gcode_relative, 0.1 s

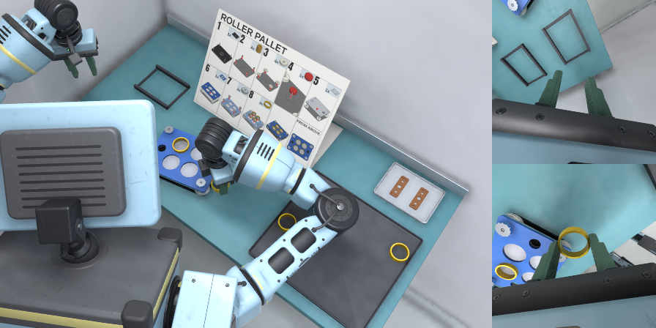R 439 -195 92, 0 0 -100, -88 -47 0, 46. L 627 180 252, 0 0 -100, -29 96 0, 36. Base. Camera -142 -366 1231, 49 9 -87, 14 -99 -2

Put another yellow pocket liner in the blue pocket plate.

T1 G91 G1 X11.5 Y20.4 Z-0.6 A0.0 B0.0 C0.0 S36.6
